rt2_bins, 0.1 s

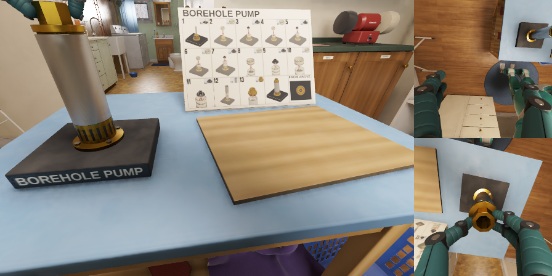R 500 150 235, 1 1 -100, -25 97 1, 29, tips 0 -23 145, 12 24 147, -12 21 146. L 342 509 492, 0 0 -100, 0 -100 0, 126, tips 0 75 145, 12 -74 147, -12 -74 147. Base. Head -8 31. Camera 190 -12 206, 85 -11 -52, -13 -99 0

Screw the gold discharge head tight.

0 128 128 128 128 129 83 226 128 128 128 128 127 128 128 128 128 128 128 128 128 128 128 0 128 128 128 128 128 128 128 128 128 128 128 128 128 128
